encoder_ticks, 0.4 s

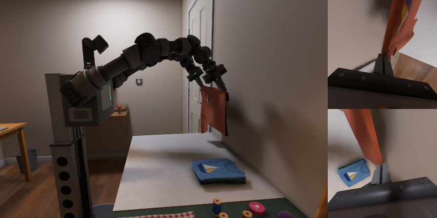R joints 122 4 -127 48 -60 24 -131, 779 -163 390, 54 2 -84, 84 3 54, 4. L joints 124 13 -125 58 -61 18 -129, 763 232 389, 54 2 -84, -84 -3 -54, 3. Torso joints 717. Base. Camera 435 -1090 468, 3 98 -18, 100 -4 -2
3439,2089,605,2590,1371,2322,559,4,3464,2194,625,2705,1350,2257,582,3,717,0,0,2048

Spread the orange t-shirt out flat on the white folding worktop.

3445,2127,637,2691,1359,2274,597,5,3469,2226,644,2790,1338,2225,618,0,717,0,0,2048
